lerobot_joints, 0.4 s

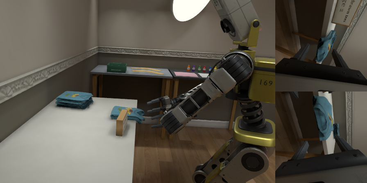R joints 36 48 -80 106 -41 -26 7, 480 -91 790, 78 54 -31, 26 18 95, 89. L joints 40 13 -97 101 -30 -104 12, 424 34 791, 92 22 -32, 31 7 95, 77. Torso joints 379. Base. Camera 9 1096 1255, 42 -87 -27, -89 -45 6
{"right_j1.pos": 36.2, "right_j2.pos": 48.4, "right_j3.pos": -80.1, "right_j4.pos": 105.7, "right_j5.pos": -41.2, "right_j6.pos": -25.9, "right_j7.pos": 6.7, "right_grip.pos": 81, "left_j1.pos": 40.3, "left_j2.pos": 13.4, "left_j3.pos": -97.2, "left_j4.pos": 100.6, "left_j5.pos": -30.4, "left_j6.pos": -104.2, "left_j7.pos": 12.1, "left_grip.pos": 70, "t1.pos": 378.6, "forward.pos": 0.0, "left.pos": 0.0, "turn_left.pos": 0.0}

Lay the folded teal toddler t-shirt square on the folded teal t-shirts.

{"right_j1.pos": 40.2, "right_j2.pos": 42.8, "right_j3.pos": -82.6, "right_j4.pos": 99.7, "right_j5.pos": -39.3, "right_j6.pos": -25.9, "right_j7.pos": 6.9, "right_grip.pos": 81, "left_j1.pos": 41.3, "left_j2.pos": 13.2, "left_j3.pos": -95.1, "left_j4.pos": 96.0, "left_j5.pos": -28.8, "left_j6.pos": -100.3, "left_j7.pos": 12.9, "left_grip.pos": 77, "t1.pos": 378.8, "forward.pos": 0.0, "left.pos": 0.0, "turn_left.pos": 0.0}
